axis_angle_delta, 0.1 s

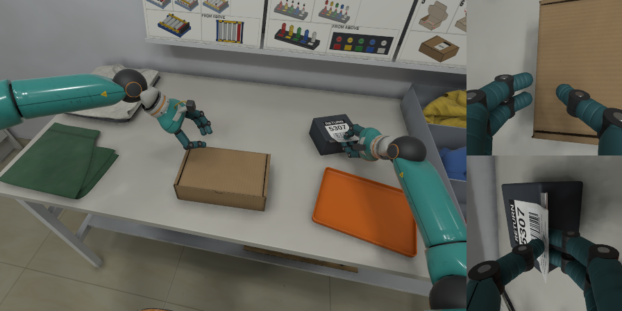R 754 -343 889, 72 29 -63, -57 -26 -78, 0, tips 0 -8 145, 12 8 147, -12 7 147. L 616 71 951, 23 -57 -79, -97 -4 -26, 24, tips 0 21 145, 12 -20 147, -12 -20 147. Base. Camera 124 -123 1477, 64 14 -76, 21 -98 -1

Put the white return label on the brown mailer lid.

right position: 0.0 0.0 0.2; rotation: 0.29 0.96 -0.05 0.1; thumb: 0.0 1.0 -0.5; index: 0.0 -0.7 -0.3; middle: 0.0 -0.7 -0.3
left position: 0.0 0.0 0.0; gripper: 2.4; thumb: 0.0 -0.1 0.0; index: 0.0 0.0 0.0; middle: 0.0 0.0 0.0
base: 0.0 0.0 0.0
